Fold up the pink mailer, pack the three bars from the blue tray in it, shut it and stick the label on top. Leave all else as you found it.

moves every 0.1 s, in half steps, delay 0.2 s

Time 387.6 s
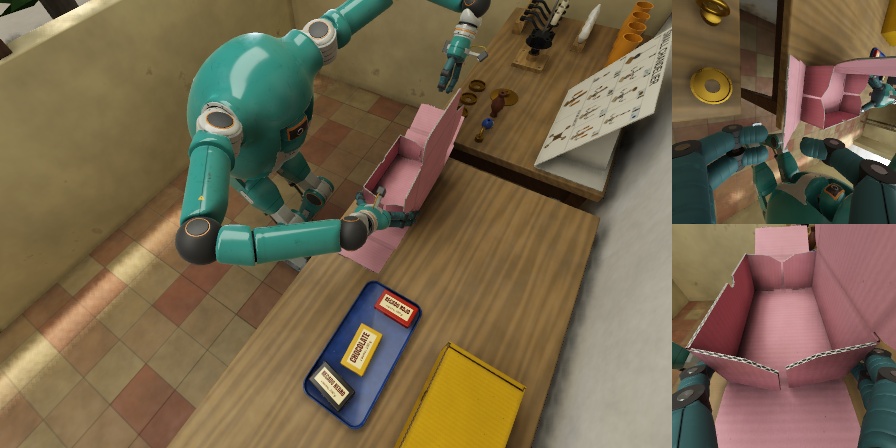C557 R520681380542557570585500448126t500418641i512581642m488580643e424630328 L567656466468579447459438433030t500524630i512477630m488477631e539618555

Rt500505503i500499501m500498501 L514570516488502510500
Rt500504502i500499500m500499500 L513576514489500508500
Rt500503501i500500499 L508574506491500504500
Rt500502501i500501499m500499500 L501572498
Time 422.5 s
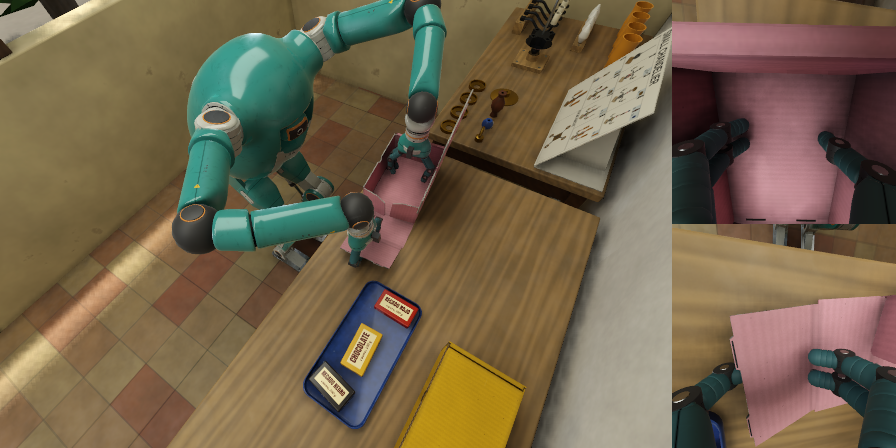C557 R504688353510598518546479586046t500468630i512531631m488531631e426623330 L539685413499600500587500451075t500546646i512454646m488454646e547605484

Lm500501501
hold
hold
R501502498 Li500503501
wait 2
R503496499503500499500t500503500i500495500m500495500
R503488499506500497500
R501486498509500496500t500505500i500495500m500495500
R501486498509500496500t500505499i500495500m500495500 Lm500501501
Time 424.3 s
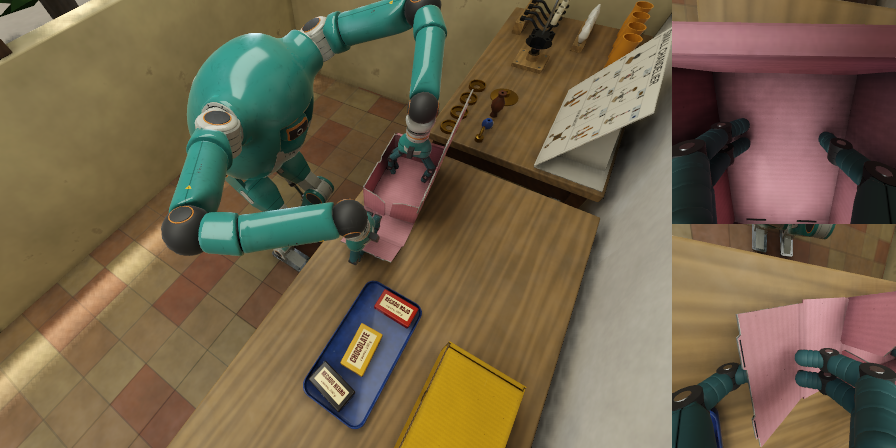C557 R505681354518593533543462582029t500471630i512517630m488517630e420623329 L539685413498600500587501451075t500547645i512455647m488455647e547606484

R503492504510500494500i500495500m500495500
R504494505510500494500t500495502i500495500m500495500
R504494505509500496500i500495500m500495500 L500520500
R505490507508500498500i500495500m500495500
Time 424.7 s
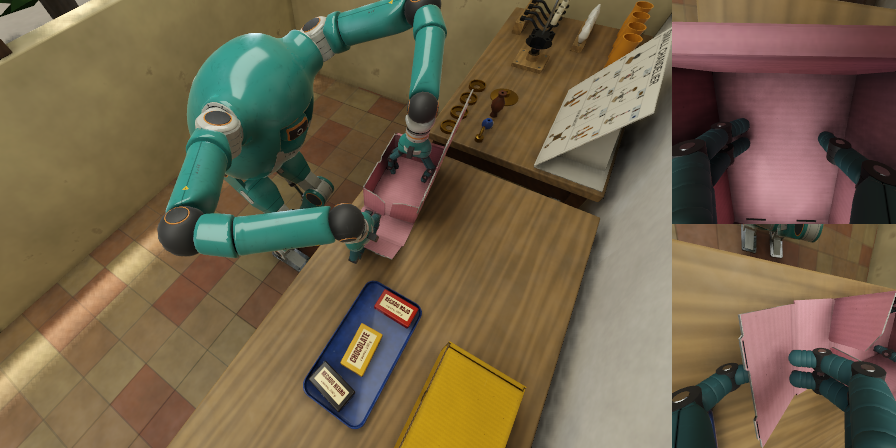C557 R505679355522589540542455579024t500470630i512511631m488511631e418623329 L539685413499600500587501451075t500547645i512455647m488455647e547606484

R509468514i500495500m500495500
R515446524499500502500t500502500i500500499m500500499
R521440534494500503500t500507499i500499498m500499498e526472507
R524444540488500505500t500510497i500497497m500497497
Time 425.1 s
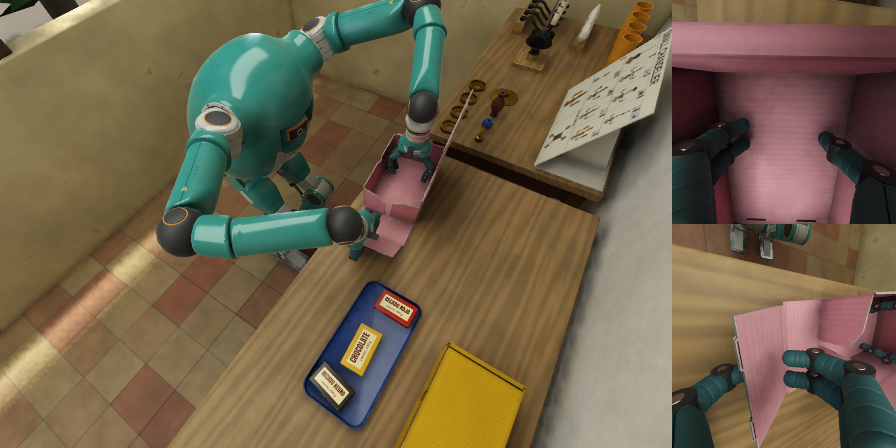C557 R506673357523587543541451577023t500465632i512505631m488505631e420622329 L539685413499600500587501451075t500547645i512454647m488455647e547606484

R528450549485500508500t500510497i500496497m500496497
R532462555484500509500t500507497i500496498m500496498 Li500502500
R533472561483500511500
R534480564481500510500t500509496i500491499m500491499
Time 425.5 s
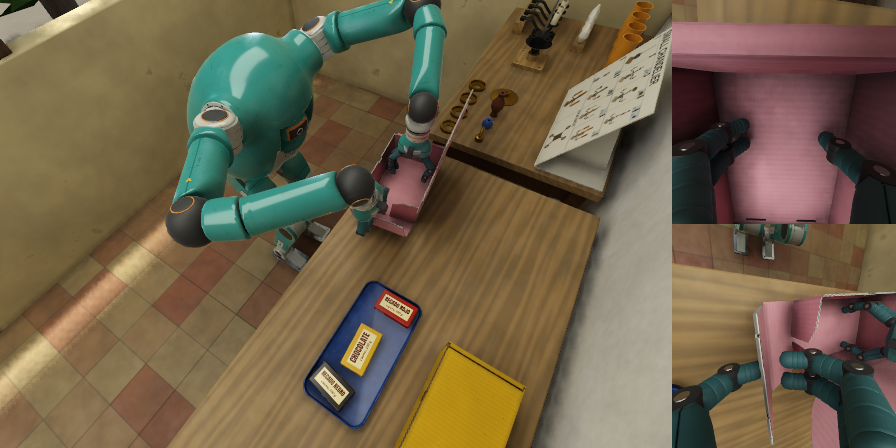C557 R512661367519592535543460581012t500474630i512503627m488503627e430616332 L539685413499600500587501451075t500547645i512454647m488455647e547605484

R538486565481500510500e579470535
R533490556484500509500t500508497e571470538
R512498516t500509497
R486508470503500499500
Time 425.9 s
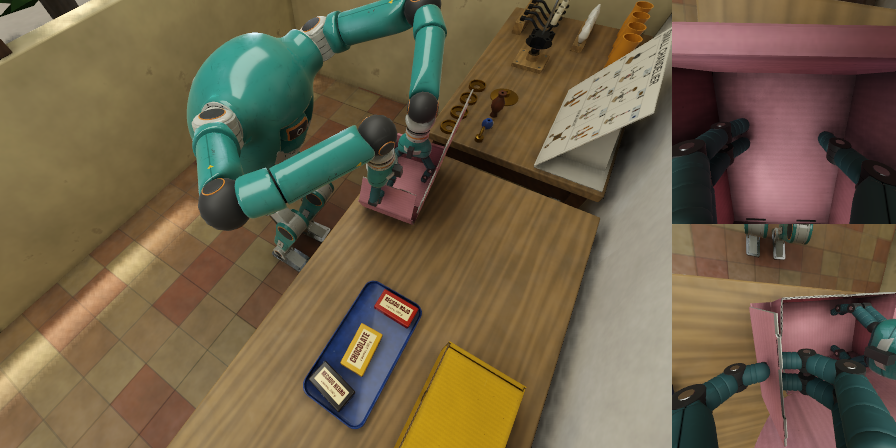C557 R519657381512597521546476586004t500477628i512498628m488498629e447610339 L539685413499600500587501451075t500547645i512455647m488455647e547606484

R475512446509500496500t500510496i500495497m500495497
R475514446510500494500
R486510467506500497500
hold
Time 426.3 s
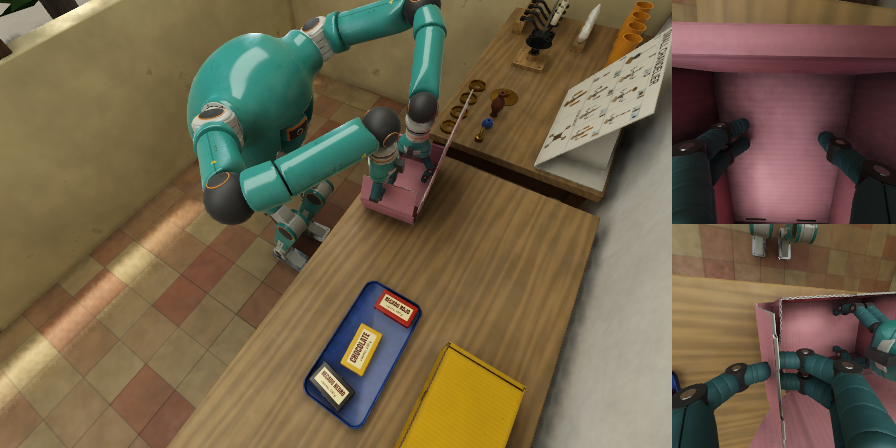C557 R516657375512597522545475585000t500480628i512497628m488497628e439612335 L539685413499600500587501451075t500547645i512455647m488455647e547606484

hold
R495508484t500506499i500497499
R488506471t500502499i500499499m500499499
R493472471503500499500t500499500i500501500m500501500
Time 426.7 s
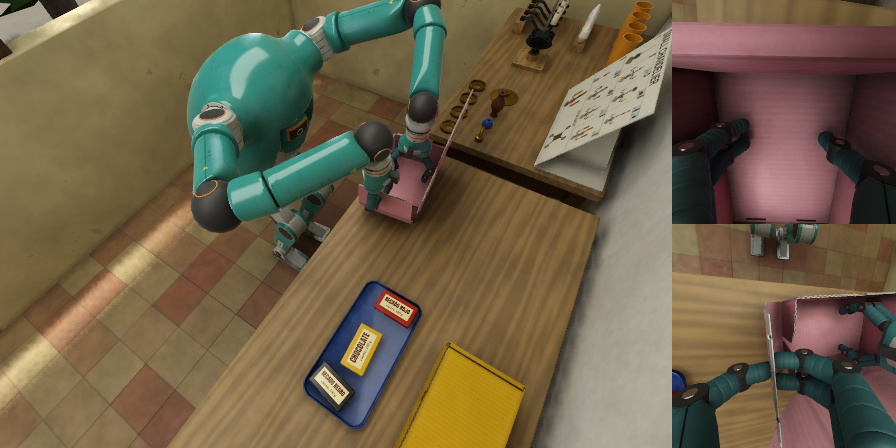C557 R514658372513596524545473585000t500480628i512497628m488497628e437613334 L539685413499600500587501451075t500547646i512455647m488455647e547606484

R497438471505500498500t500498499i500502500m500502500e491478504
R481454442516500491500t500497499i500503500m500503500e453494491 Lm500500501
R458498409531500485500t500495500i500509501m500509501e410524477 Lm500500501
R445524391541500479500t500489502i500520502m500520502 Lm500500501
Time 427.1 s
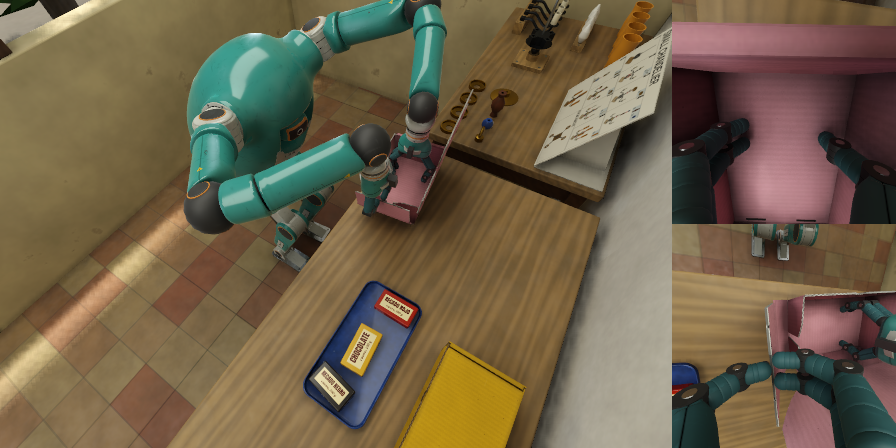C557 R512650366514595527544469584002t500479629i512498628m488498628e431611333 L539685413499600499587501451075t500547646i512454647m488454647e547605484

R448526398544498476500t500493502 Lm500500501
R469516436529500484500t500498501i500516501m500516501 Lm500500501
R492508477510500494500t500504500i500509501m500509501 Lm500500501
R503502499t500505500 Lm500500501
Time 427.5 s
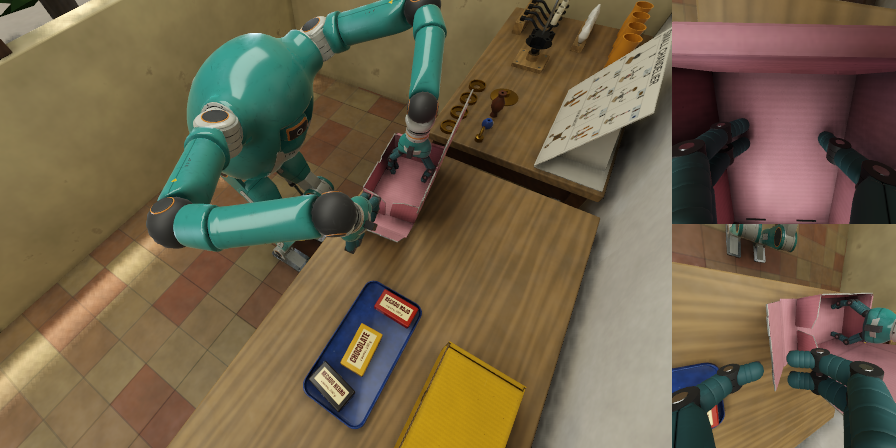C557 R502654345528580553538440570028t500470630i512516630m488516630e413619330 L539685413499600500587501451075t500546646i512454647m488454647e547606484

Rt500504499 Lm500500501
Lm500501500
Ri500501500 Lm500501500
Lm500500501
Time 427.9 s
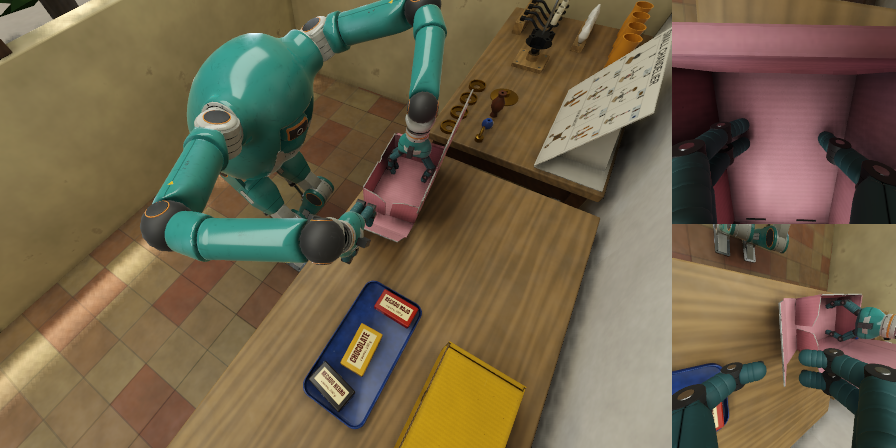C557 R501654344529579554537438570030t500476629i512522630m488522630e413619330 L539685413499600500587501451075t500547645i512454646m488454646e547606484

Lm500500501
R501508498
R498538492509500496500
R492570485515500492500
R492584482518500492500
R494582486515500492500e493522496 Lt500500501
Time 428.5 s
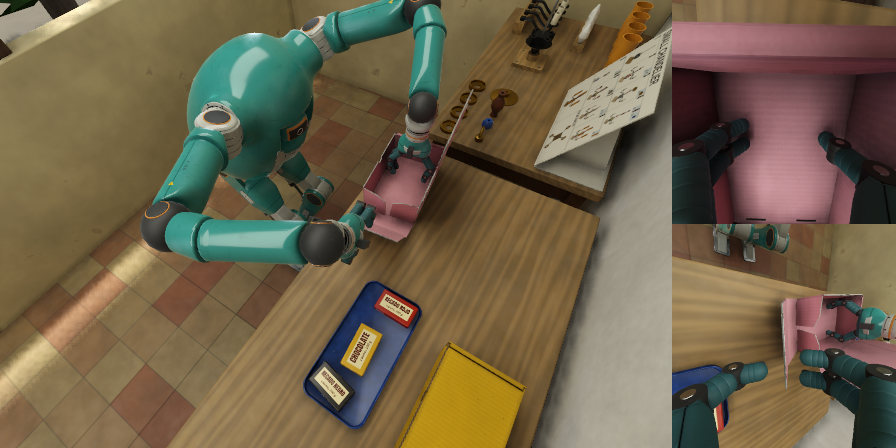C557 R501659344530576558536435567030t500476629i512523630m488522630e411622329 L539685413499600500587501451075t500547645i512454646m488454646e547605484

R500580496509500496500 Lt500500501
R508570511504500497500 Lt500501500i500503501
R528534549503500499500
R546492584504500497500
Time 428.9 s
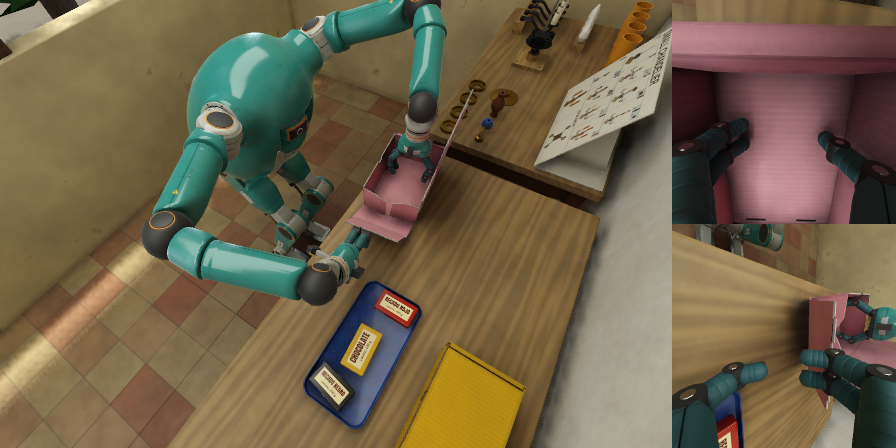C557 R500676342534569564532427561030t500476629i512523630m488522630e411627328 L539685413499600499587500451075t500546646i512454646m488454646e547605484

R546476584507500495500
R538480568512500495500e522498501
R532486555512500495500 Li500502501
R528488549510500494500
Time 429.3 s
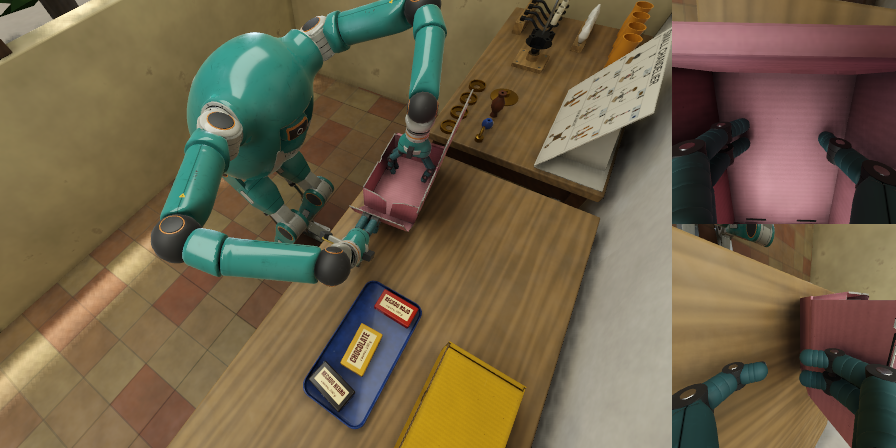C557 R508676358536565567530424557030t500476629i512523630m488522630e415628328 L539685413499600500587501451075t500547645i512455647m488455647e547605484

R524492544509500496500
R522494539506500497500 Lt500499500
R521488536
R521482534
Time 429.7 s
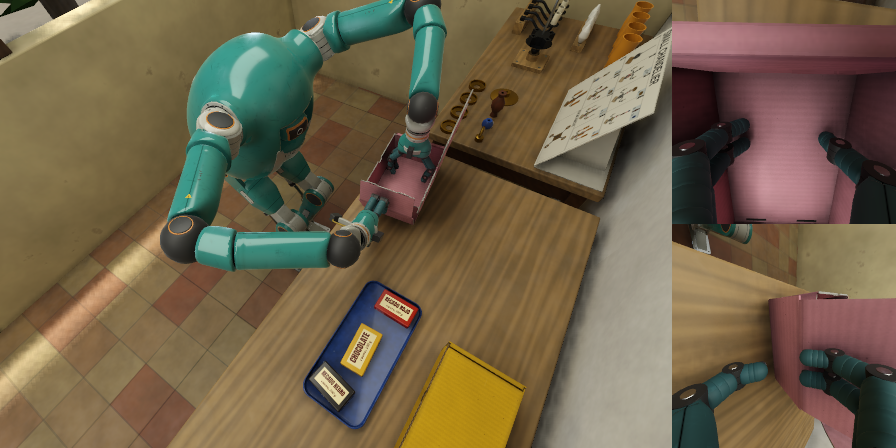C557 R514673369538558572527419552030t500476629i512523630m488522630e419629328 L539685413499600500587501451075t500547645i512455647m488455647e547605484

R521480534495500502500
R519486533490500506500
R518492530481500510500e532470508
R517498527474500515500i500500501m500501500
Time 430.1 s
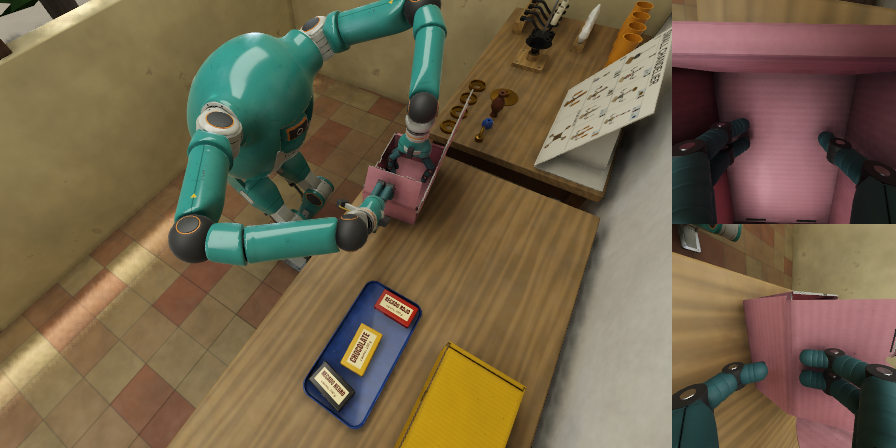C557 R518669377537560571528420553030t500476629i512523630m488522630e423627328 L539685413499600500587501451075t500547645i512455647m488455647e547605484

R512504520468500517500
R509510514465500520500m500502501
R507516508465502520500i500503502
R506518506463502519500
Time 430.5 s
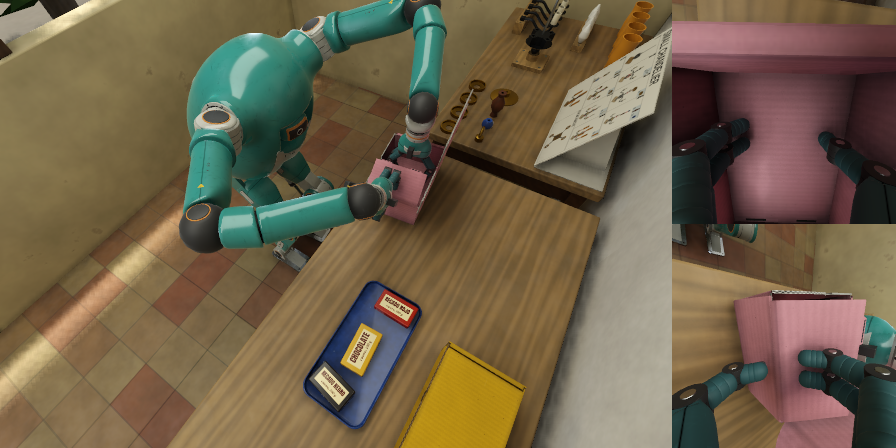C557 R520669381530577557536436568028t500476629i512521630m488522630e432620331 L539685413499600500587501451075t500547645i512455647m488454647e547606484

R504520505465500520500i500504502
R503522504466500521500m500502501e552472526
R502528501466500521500i500504502e551474527
R503534499466500518500i500502502e553482528 Lt500500501
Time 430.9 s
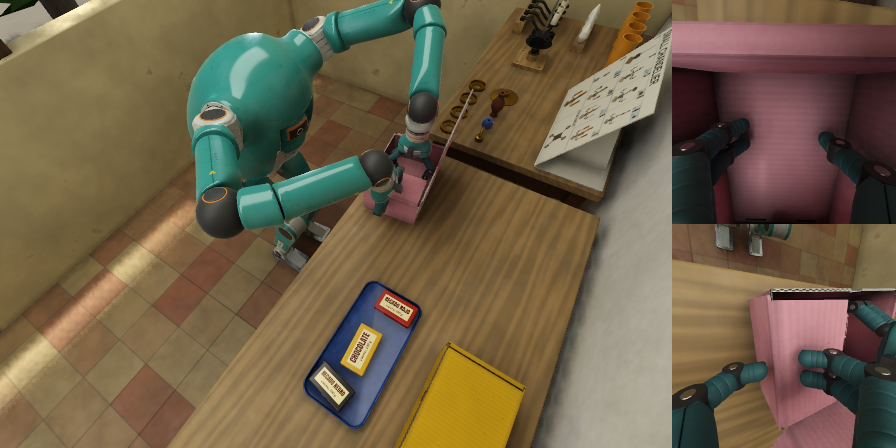C557 R521672382518592535543461581030t500476629i512522630m488523630e443614336 L539685413499600500587501451075t500547645i512455647m488455647e547606484

R503538499468500517500i500501502e550486529 Li500502500
R501540498474500515500m500500501
R501540498477500513500
R501538498478500511500i500498500m500499501 Lm500499500
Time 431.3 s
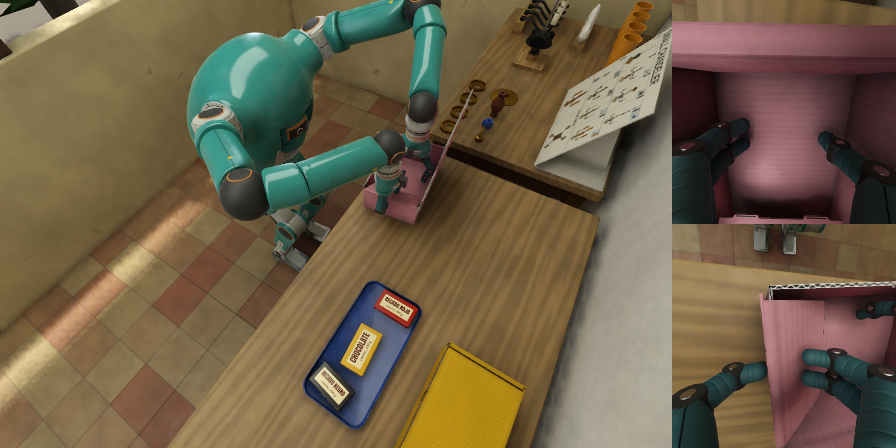C557 R521678382506599512546487588032t500476629i512526632m488525631e453611342 L539685413499600500587501451075t500547646i512455647m488455647e547606484

R501534498481500510500i500498499m500498500
R501528498487500507500i500497499
R501516498494500503500m500498500
Ri500498499m500498499
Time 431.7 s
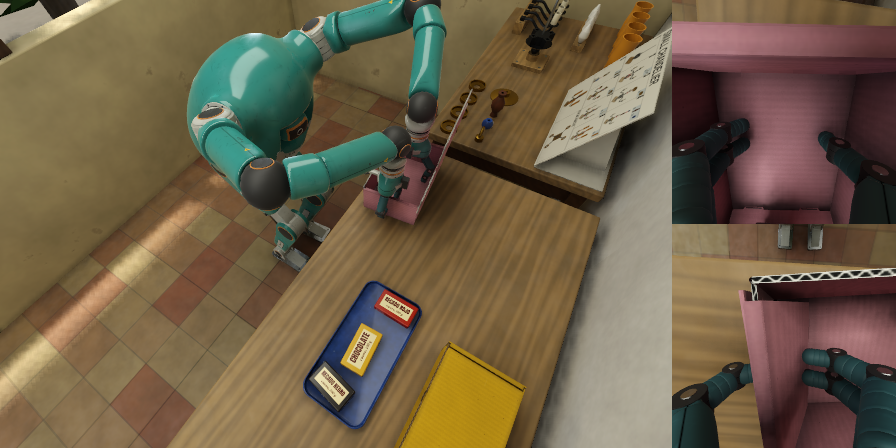C557 R521685382499600497546503588032t500476629i512525632m488525631e460611346 L539685413499600499587500451075t500547646i512454646m488454646e547605484

Ri500498499 Li500502501
Rm500498499 Lt500500499
Rt500503500
R502500496498500495500t500511501i500499500m500499500
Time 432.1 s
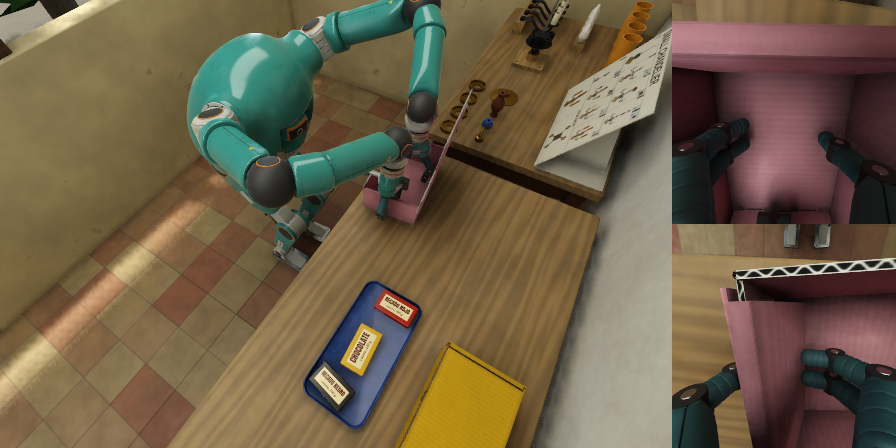C557 R521687382498600495547505588030t500476629i512523631m488523631e461612347 L539685413499600499587500451075t500546646i512454646m488454646e547605484

R500496496498500487500 Lm500500501
R498494495499500481500t500498500
R497492496500500482500t500500496i500493497m500494497 Lt500500501
R498492495502500483500t500506493i500489494m500490495
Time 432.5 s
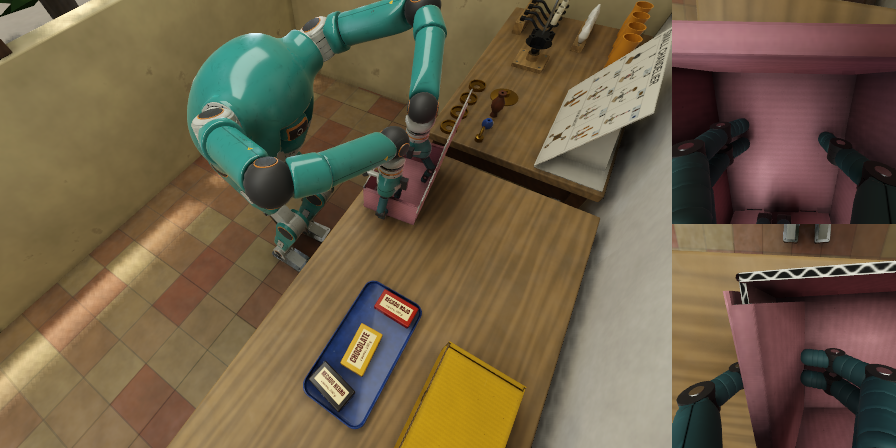C557 R521686381504600494547504588024t500482631i512524631m488523631e457611344 L539685413499600500587501451075t500547645i512454646m488454646e547606484

R499494493501498485500t500511493i500487494m500488495
R498496492503498490500t500508495i500490495m500491496
R498496492t500509495i500488495m500489496
R499498493501500498500t500510495i500488496
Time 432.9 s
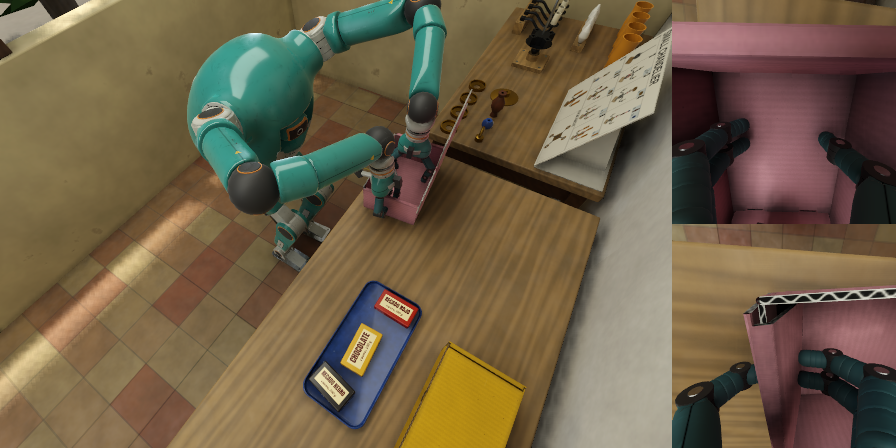C557 R521685381516599495546497589020t500483627i512521630m488519629e452610341 L539685412499600499587501451075t500547645i512455646m488454646e547606484

Li500501501
Rt500511494i500488496m500489496 Lt500499500i500500501
hold
Rt500512493 Lt500498500m500501501
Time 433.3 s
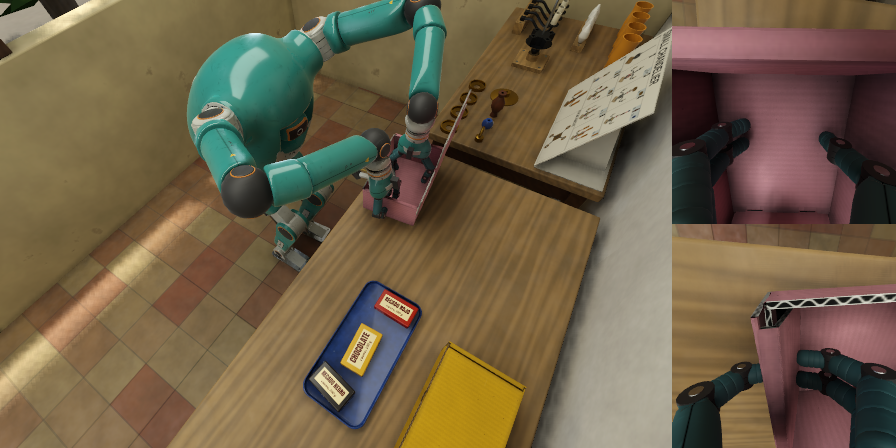C557 R520684380518598496546495589018t500483628i512519630m488518629e450610341 L539685412499600499587501451076t500547646i512455646m488454647e547606484

R501500498508498498500e486500492
R502500501530494486500 Li500500501
R501498503541492479500t500512493i500490496m500490496 Lm500502500
R499494502535492480500 Lm500503500
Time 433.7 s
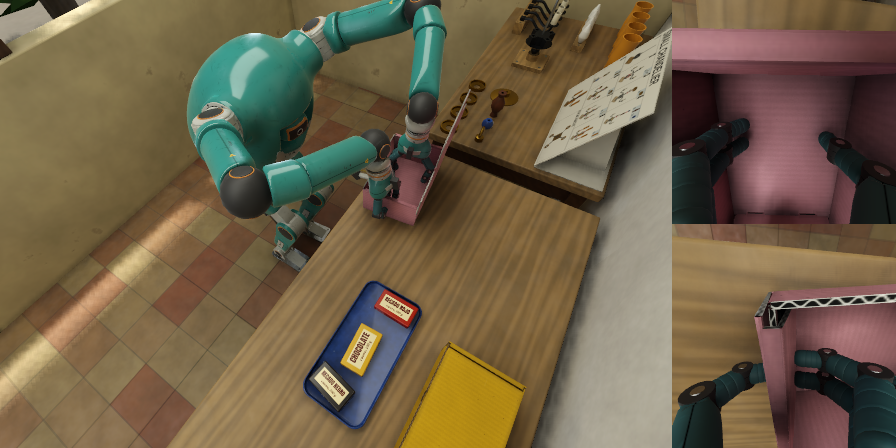C557 R520684380520598502545489589013t500485628i512516630m488515629e446612338 L539685412499600500587501451076t500547645i512455647m488453647e547606484

R502492501528494486500
R502488501523494487500t500512494i500491495m500490495
R503486499517496489500i500492496m500491496 Lm500503501
R502488501513498493500t500512494i500491496m500490495 Li500502501
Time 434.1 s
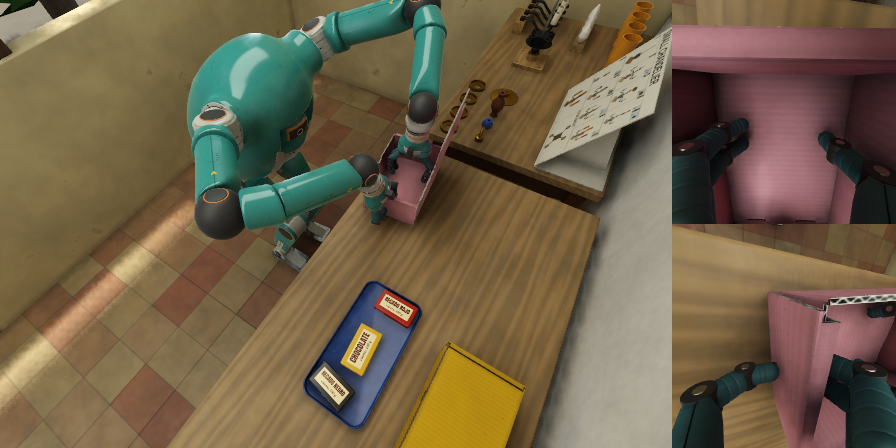C557 R520684380532591527538462585008t500487627i512512630m488513629e435618332 L539685412499600500587501451076t500546645i512454647m488454646e547605484

R502490501507498495500i500491495
R502492501504500497500t500510495m500490494
Rt500509495i500492495m500491494 Lt500499501m500504501
Rt500508496i500493495m500492494
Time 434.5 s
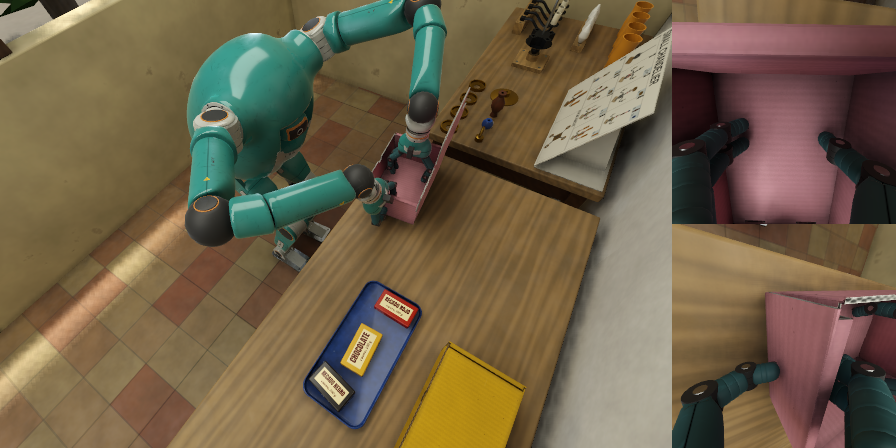C557 R520682380535587534534455582008t500487628i512513631m488513631e432619331 L539685412499600500587501451076t500546645i512454647m488454646e547605484

hold
R502496501500500500500t500507497i500494496m500493495 Li500502500
R503502499497500501500e509492505
R503510499495502502500i500495496 Li500503500m500504501
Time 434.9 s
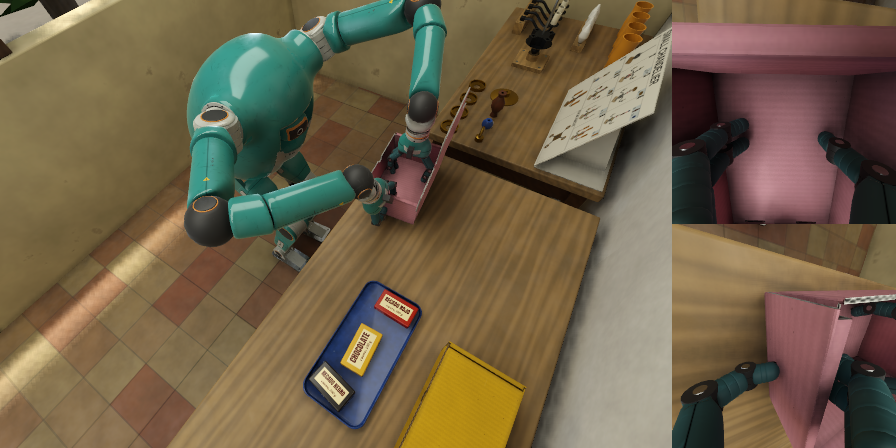C557 R520682380535587534535455582009t500487628i512513631m488513631e433619331 L539685412499600499587501451076t500546646i512454647m488454647e547605484

R502514501495502502500 Lt500499500
R502518501496500503500
R502522501497500505500i500494496 Lm500504501
R502524501t500508498i500492496m500491494
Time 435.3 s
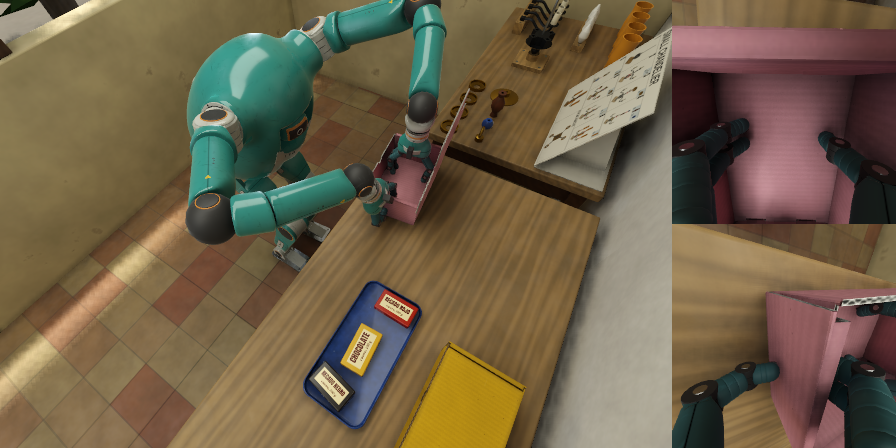C557 R520684380535589530536458584008t500487627i512513631m488513631e434618332 L539685413499600499587501451076t500547646i512454647m488454647e547605484

R501522503498500504500t500509497i500490495m500489493
Rt500509498
Rm500488493
Lm500503500
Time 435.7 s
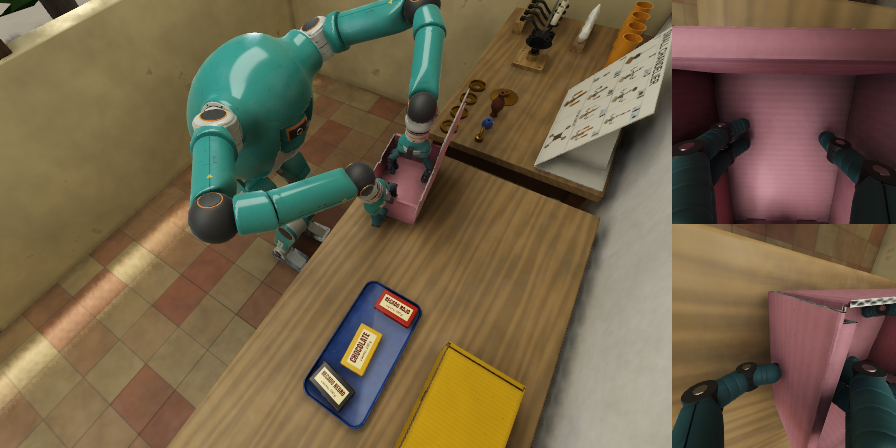C557 R520685380534590528536460584007t500489625i512513630m488513630e435618332 L539685413499600500587501451076t500547646i512455647m488455647e547606484

hold
hold
R501518503497502505500t500505499i500494497m500493496 Lt500497500
R502518505492502507500t500501500i500499500m500498500 Li500501501
R503512504494502511500t500499500i500501500m500501500
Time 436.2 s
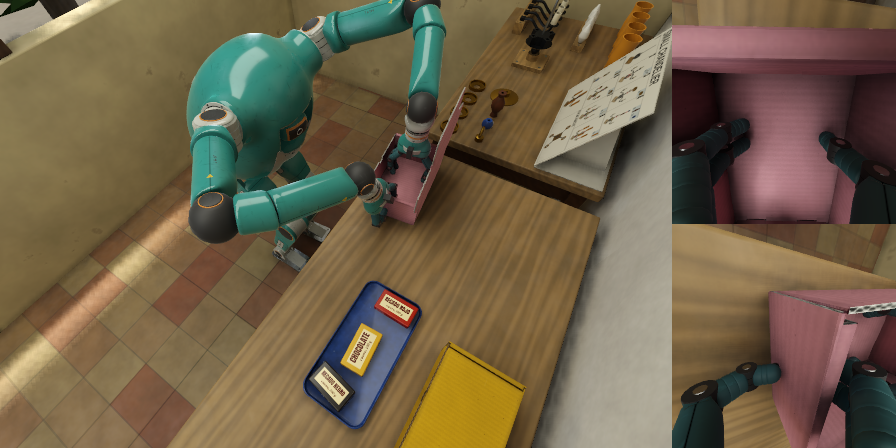C557 R520685380534590528536461584007t500489625i512513630m488513630e436618333 L539685413499600500587501451076t500547646i512455646m488455646e547605484

R502504501498502512500t500498500i500503500m500503500 Lm500503501
R503484499496502516500t500496501i500504500m500504500
R501464498495502518500 Lt500497500
R499446497497502519500t500497502i500503501m500503501e525470518
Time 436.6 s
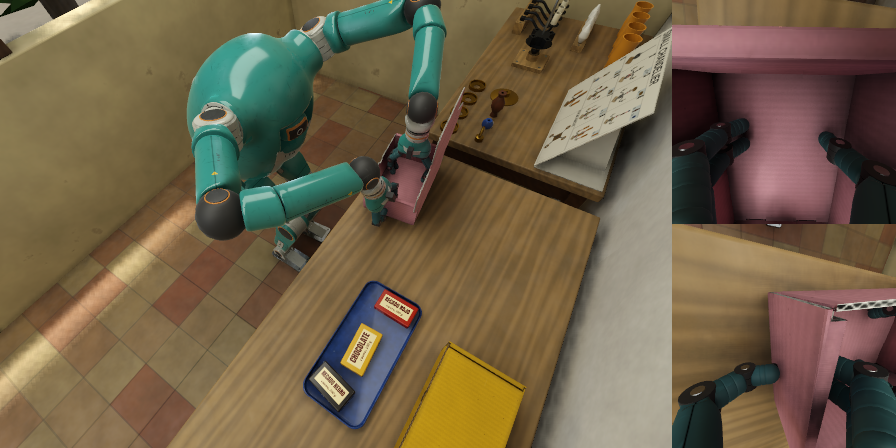C557 R520684380527593524540467585011t500486625i512515630m488515630e440616334 L539685413499600500587501451076t500547646i512454646m488454646e547605484

R500438500498500517500t500497503e520468518 Li500502501
R500440500501500514500t500497503e513474514
R502452501503500511500i500501500m500501500e511478513
R510470515t500498501e518488512
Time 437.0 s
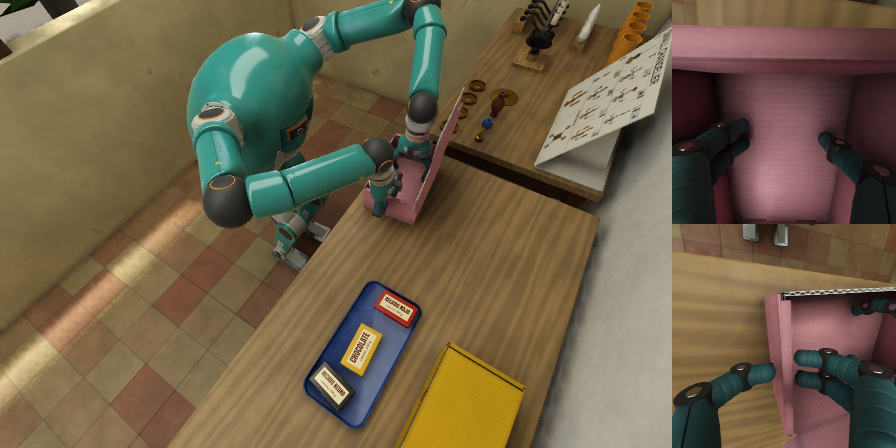C557 R520672380516596521544474586018t500482628i512518631m488518630e444610338 L539685412499600500587501451076t500547645i512454647m488454647e547605484

R517488527e526494514 Lm500504501
R520502531
R517512527
R511520517
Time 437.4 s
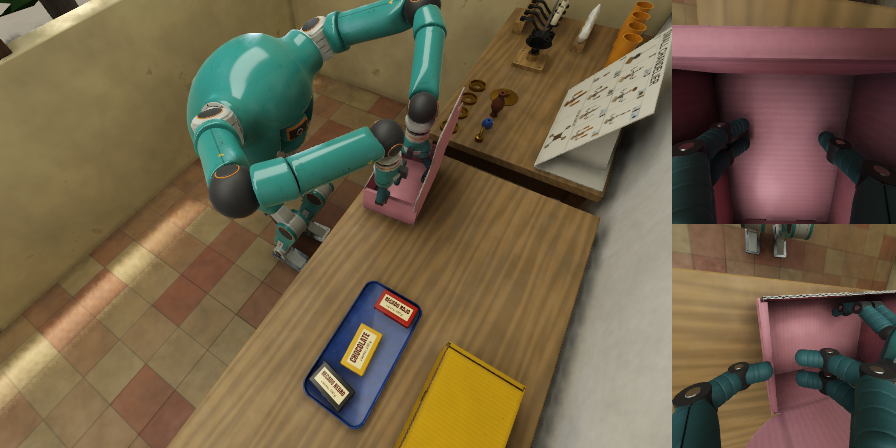C557 R522666384512597523545474585021t500480629i512519631m488519630e448608341 L539685412499600500587501451075t500547645i512454647m488454647e547606484

R504524505
R503526499
R501528498t500499501 Lm500504500
R501536498t500498503
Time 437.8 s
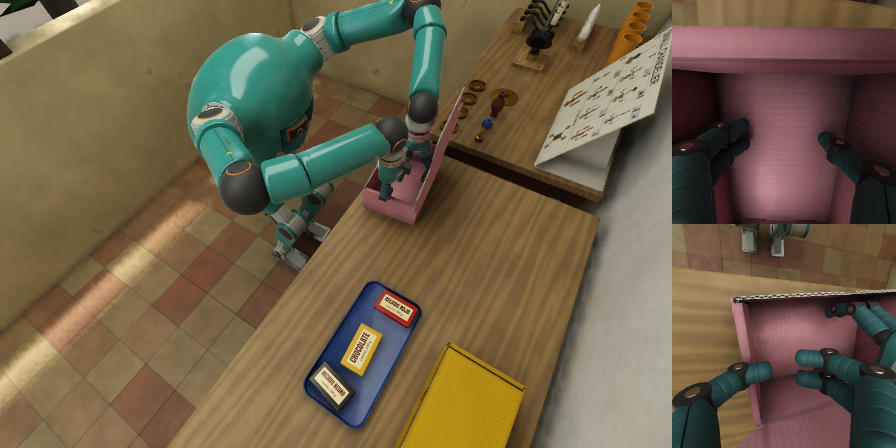C557 R524669388512597522545474585020t500481628i512519631m488519630e451609341 L539685413499600500587501451075t500547645i512455647m488455647e547606484

R503542499t500497504
R502546501t500495506
R502548501t500494507
R502548501t500493508 Lm500502501
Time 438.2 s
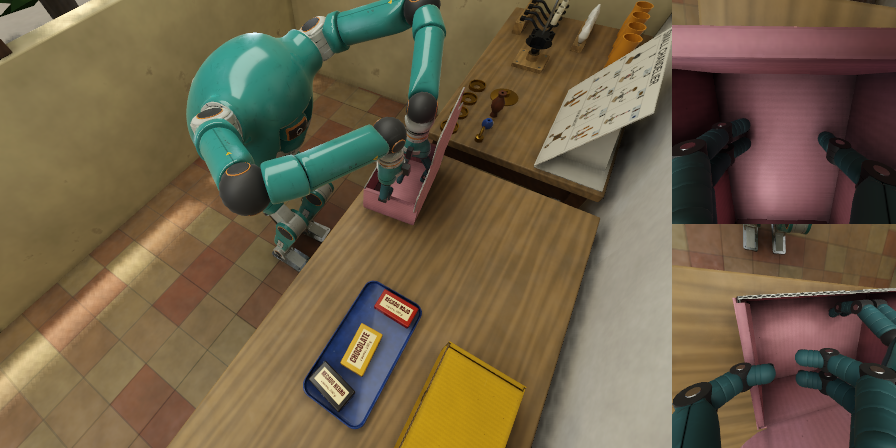C557 R524670387513597520545476586018t500484625i512519631m488519630e451609341 L539685413499600500587501451074t500546645i512456647m488456646e547606484

R506504497502500501500t500493509 L505504498500500500500
Rt500492510 Li500499501m500501501
Rt500493507 Li500499500m500501500
Rt500494505 Lm500500499
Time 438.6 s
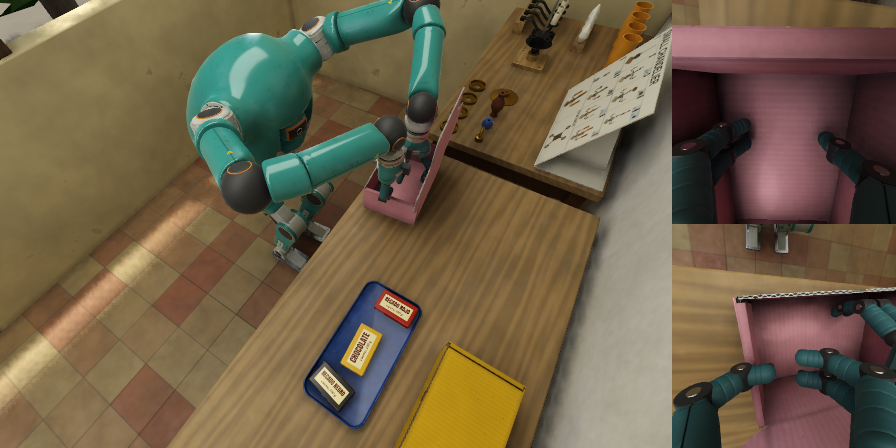C557 R524669387512598518546479586021t500481630i512519631m488519630e452609342 L539685413498600500587502451072t500545645i512455647m488456647e547606484

Lt500502500
R495510497t500495503 L503494499m500499500
R489500492 L503456499t500503500m500498500
R480486487504500500500t500495502 L501414498
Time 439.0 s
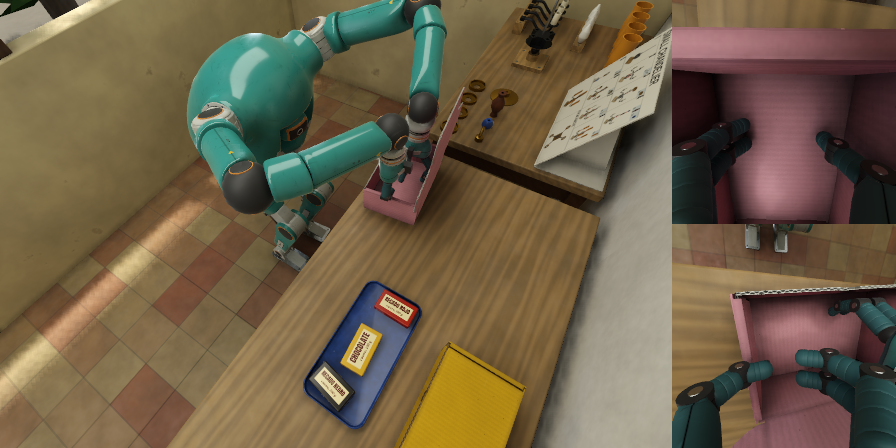C557 R525669387513597519546477586021t500480632i512519631m488519630e451609342 L539685413499600500587501451072t500545645i512455647m488456646e547605484

R474472484506500501500t500496501 L498396499500502500500t500501500
R474468484t500502497 L497398505503508504500
R473472479t500504496 L495410522508524506500
R467474473499500502500t500504497e464486492 L494424537510542510500e492474519
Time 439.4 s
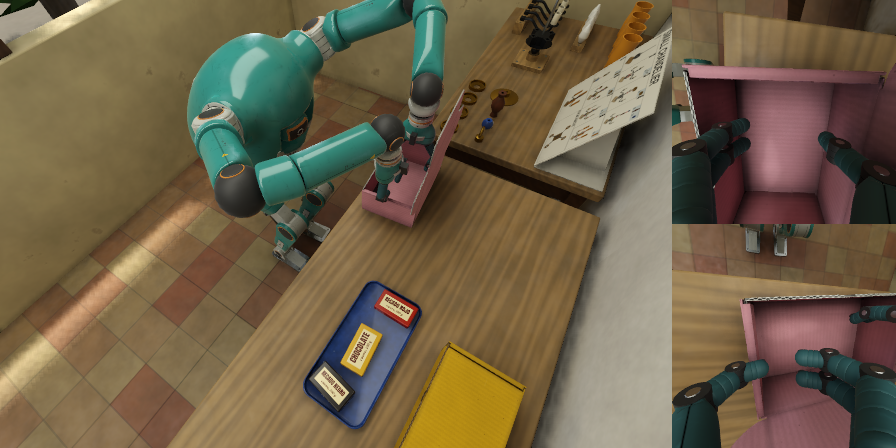C557 R520665384512597522546475585026t500476634i512519631m488519630e446608339 L539667413498600500586501450075t500547645i512455647m488455647e545598487

R463476471496498503500 L491438543511552513500
R466478475496500503500 L490454540510548512500
R481488485496500503500 L496478525508528506500
L500494509504510502500
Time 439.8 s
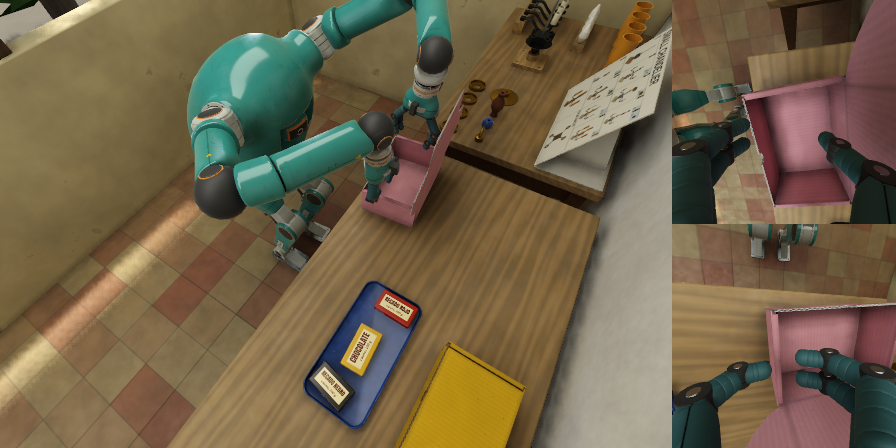C557 R513659379511597520545477586022t500480630i512519631m488519630e438606337 L537651421492599508566511426075t500547645i512455647m488455647e544594491

hold
hold
hold
hold
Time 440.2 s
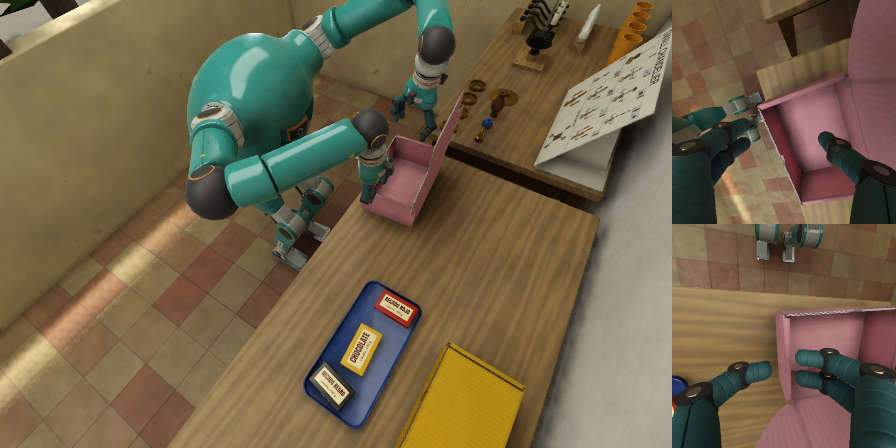C557 R512658377510598519546478586022t500480630i512519631m488519630e437605337 L537649423492599511559514421075t500547645i512455647m488455647e544594492

hold
R499500502
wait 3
Rt500498502i500502503m500502503
Rt500486511i500515512m500515512
Rt500468517i500535517m500535517
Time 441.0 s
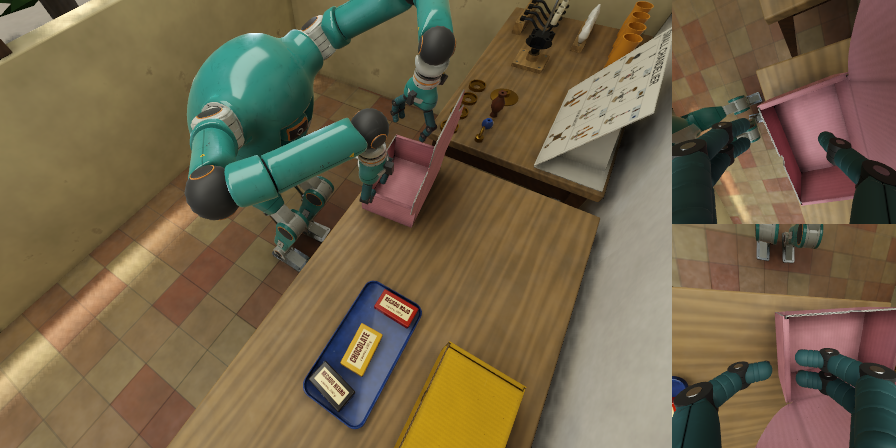C557 R511658378510598519546478586022t500480630i512519631m488519631e438605337 L537649423492599511560514421075t500547645i512455647m488455647e544594491

Rt500453512i500545512m500545512
Rt500461504i500538503m500538503
hold
Rt500491498i500510498m500510498
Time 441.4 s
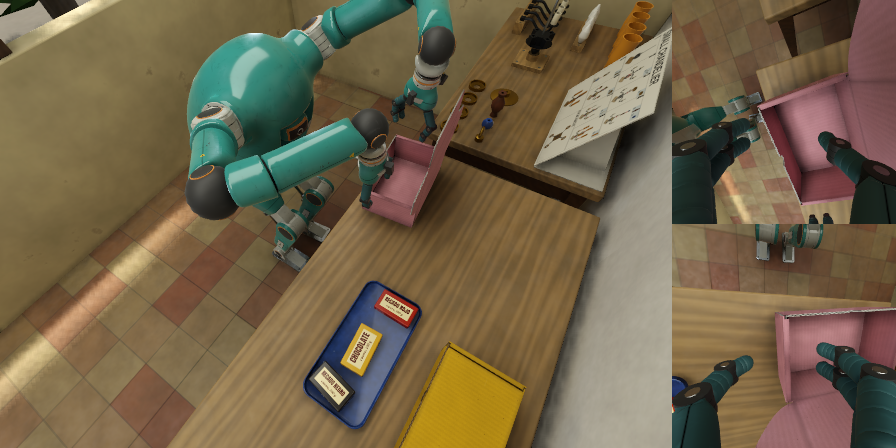C557 R511658378510598519546478586101t500440648i512559649m488559648e438605337 L537649423492599511560514421075t500547645i512455647m488455647e544594491

hold
Ri500500499m500499500 Lt500499500m500501500
R489498478490504497500t500509499i500490500m500489500 L505498530499514497500t500493493i500509489m500509489
R475496446474508493500t500512500i500487500m500487500 L510496578496536495500t500489488i500511485m500512485
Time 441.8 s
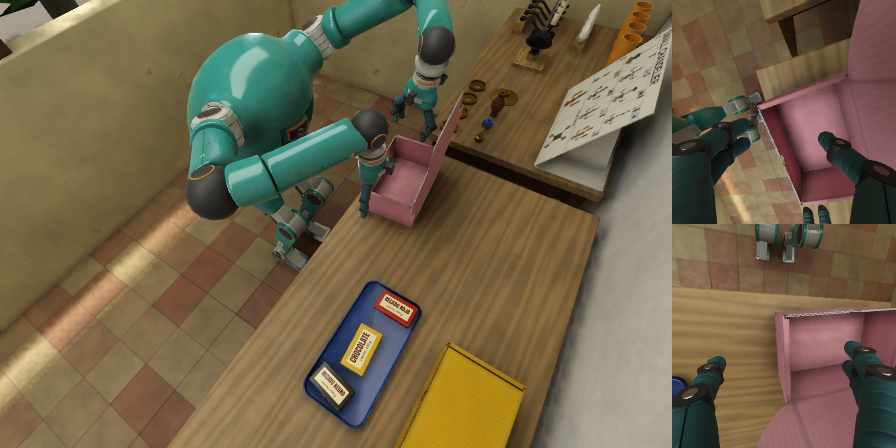C557 R511658378510598519546478586126t500426646i512574646m488574646e437605337 L537649423492599511560514421075t500547645i512455647m488455647e544594491

R471498423468510492500t500511500i500488500m500489500 L514496610494548494500t500488486i500511486m500511487
R479502416472510494500t500508500i500488500m500488500e456496493 L518496616495552493500t500490490i500510492m500510493
R492510412478508495500t500506500i500488500m500488500e467502494 L518496616495554493500i500509497m500505497
R504516412484506496500t500506500i500488500m500488500e479510493 L516494615495554493500t500497498i500503499m500503499e486518628
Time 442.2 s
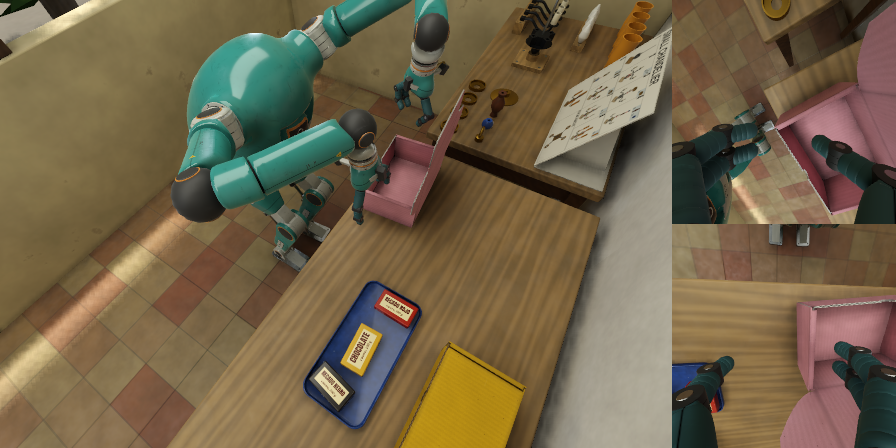C557 R507658365515599501550491586104t500438646i512559647m488560647e429604335 L540649440499600509537509407048t500534633i512468632m488469632e546595513

R512520414490506497500t500506500i500495500m500495500e490514493 L518496616495552493500t500497500i500503500m500504500e477526628
R519524413494504499500t500507500i500495500m500495500e501514494 L518496614495552493500t500504504i500501500m500501500e468536628
R525526416496502500500t500508500m500497500 L518496614495552493500t500498499i500505499m500506499e454540625
R526526417497502501500t500501500i500496500m500497500 L518496614495552493500t500498499i500501500m500501500
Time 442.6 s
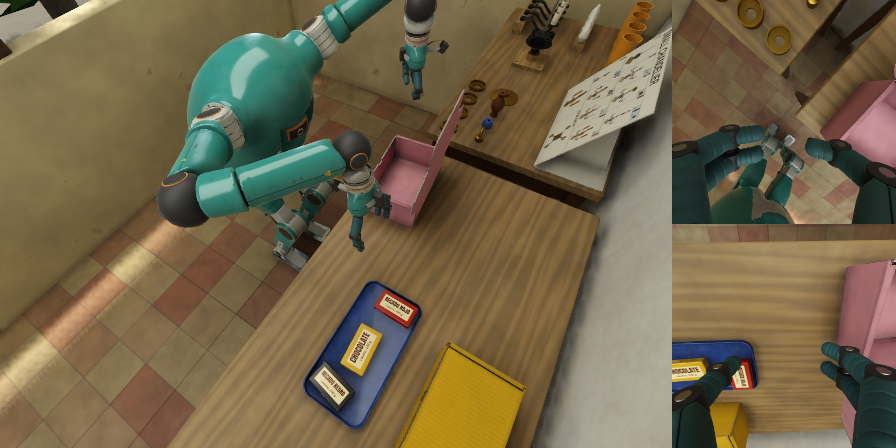C557 R508661345518598491554498584085t500446646i512548647m488548647e426607334 L544648466508600503498503400037t500528630i512474631m488474631e541601542

R529526416498504499500t500508500i500490500m500490500 L516496615495554493500t500494497i500503499m500503499
R528526418t500503500i500499500m500499500 L518498614495552493500t500497500i500499501m500500501
R529526416500502500500t500505500i500498500m500498500 L514498584497538494500t500498499i500502499m500502499
R529526416500504500500t500500499i500504500m500504500 L504498539499518497500t500500501i500499500m500499500
